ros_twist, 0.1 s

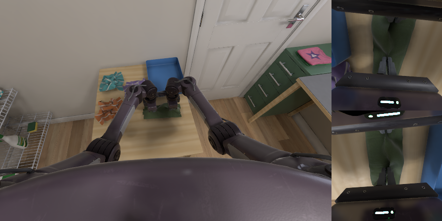R 536 -49 795, -1 3 -100, 99 12 0, 4. L 531 57 789, 0 -3 -100, -99 -11 0, 4. Base. Camera 121 -3 1509, 49 -2 -87, -4 -100 0

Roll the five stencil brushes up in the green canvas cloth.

right_twist: {linear: {x: -0.004, y: -0.004, z: 0.001}, angular: {x: 0.00, y: 0.00, z: 0.00}}
right_gripper: {position: 0.007}
left_twist: {linear: {x: 0.000, y: 0.000, z: 0.000}, angular: {x: 0.00, y: 0.00, z: 0.00}}
left_gripper: {position: 0.007}
cmd_vel: {linear: {x: 0.000, y: 0.000}, angular: {z: 0.00}}
